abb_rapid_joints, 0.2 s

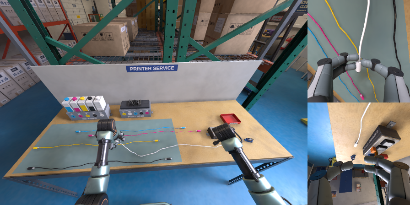R joints -5 32 116 -8 -98 -16, 438 -497 988, 23 -63 -74, 94 35 0, 22, tips 0 -20 129, 12 19 131, -12 19 131. L joints 11 -4 100 -4 -105 -28, 496 217 914, 12 0 -99, -88 46 -10, 5, tips 0 13 129, 12 -7 130, -12 -12 131. Torso joints 819. Base. Camera 137 -6 1588, 75 -5 -66, -6 -100 0
T_ROB_R: MoveAbsJ [-4.8,32.3,115.7,-8.4,-98.3,-15.7], vmax, fine, tool0;
T_ROB_R: g_MoveTo 22.4;
T_ROB_R: Set_thumb [0.0,-20.4,129.3];
T_ROB_R: Set_index [11.5,19.2,130.8];
T_ROB_R: Set_middle [-11.5,19.2,130.8];
T_ROB_L: MoveAbsJ [11.4,-3.9,99.9,-4.1,-104.5,-28.0], vmax, fine, tool0;
T_ROB_L: g_MoveTo 4.9;
T_ROB_L: Set_thumb [0.0,12.6,128.8];
T_ROB_L: Set_index [11.5,-7.2,129.9];
T_ROB_L: Set_middle [-11.5,-11.6,130.5];
Set_torso [819.0];
Set_base [0.0,0.0,0.0];

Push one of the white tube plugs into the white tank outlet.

T_ROB_R: g_MoveTo 22.9;
T_ROB_R: Set_thumb [0.0,-20.5,129.4];
T_ROB_R: Set_index [11.5,19.4,130.9];
T_ROB_R: Set_middle [-11.5,19.4,130.9];
T_ROB_L: MoveAbsJ [13.2,-4.4,99.2,-1.6,-104.0,-36.5], vmax, fine, tool0;
T_ROB_L: g_MoveTo 0.0;
T_ROB_L: Set_thumb [0.0,-3.7,118.3];
T_ROB_L: Set_index [11.5,6.8,121.5];
T_ROB_L: Set_middle [-11.5,3.3,121.9];
